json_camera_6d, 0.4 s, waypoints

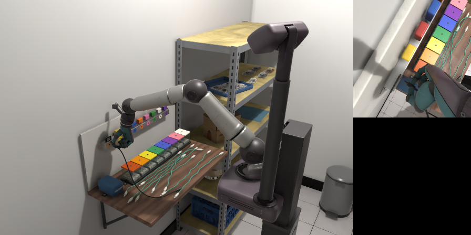R -307 153 1579, -58 81 -12, 38 40 83, 1, tips 19 35 106, 19 56 107, 7 45 63, -10 43 56, -22 42 51. Base. Camera 1854, 0 -91 -41
{"arm": {"position": [-0.307, 0.153, 1.579], "rotation": [-0.720, -0.434, 0.541, 0.383, 0.401, 0.832], "gripper": 0.001, "thumb": [0.019, 0.035, 0.106], "index": [0.019, 0.056, 0.107], "middle": [0.007, 0.045, 0.063], "ring": [-0.010, 0.043, 0.056], "little": [-0.022, 0.042, 0.051]}, "base": [0.000, 0.000, 0.000]}

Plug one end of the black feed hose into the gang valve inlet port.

{"arm": {"position": [-0.310, 0.152, 1.582], "rotation": [-0.772, -0.415, 0.481, 0.331, 0.383, 0.862], "gripper": 0.000, "thumb": [0.020, 0.041, 0.104], "index": [0.020, 0.049, 0.103], "middle": [0.007, 0.045, 0.063], "ring": [-0.011, 0.044, 0.055], "little": [-0.021, 0.041, 0.052]}, "base": [0.000, 0.000, 0.000]}
